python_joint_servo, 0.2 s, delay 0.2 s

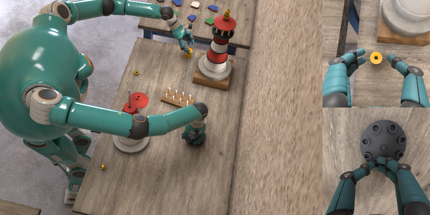R joints 88 35 -88 49 96 -71 34, 610 -184 31, 0 0 -100, 100 -4 0, 4, tips 0 -12 145, 12 10 147, -12 9 146. L joints 52 54 -31 70 -115 56 -94, 661 359 75, 54 -18 -82, -32 -95 0, 50, tips 0 34 146, 12 -33 147, -12 -33 147. Torso joints 468. Base. Camera 326 -1026 1504, 9 57 -82, 100 -9 4
right.servo_j([1.535, 0.606, -1.534, 0.851, 1.675, -1.233, 0.589])
right.gripper.move(0.004)
right.move_thumb(0.000, -0.012, 0.145)
right.move_index(0.012, 0.010, 0.147)
right.move_middle(-0.012, 0.009, 0.146)
left.servo_j([0.904, 0.935, -0.537, 1.225, -2.014, 0.980, -1.640])
left.gripper.move(0.050)
left.move_thumb(0.000, 0.034, 0.146)
left.move_index(0.012, -0.033, 0.147)
left.move_middle(-0.012, -0.033, 0.147)
torso.move(0.468)
base.move(0.000, 0.000, 0.000)

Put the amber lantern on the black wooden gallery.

right.servo_j([1.651, 0.693, -1.545, 0.998, 1.724, -1.316, 0.573])
right.gripper.move(0.000)
right.move_thumb(0.000, -0.001, 0.140)
right.move_index(0.012, 0.002, 0.144)
right.move_middle(-0.012, 0.001, 0.144)
left.servo_j([0.903, 0.936, -0.537, 1.226, -2.014, 0.980, -1.639])
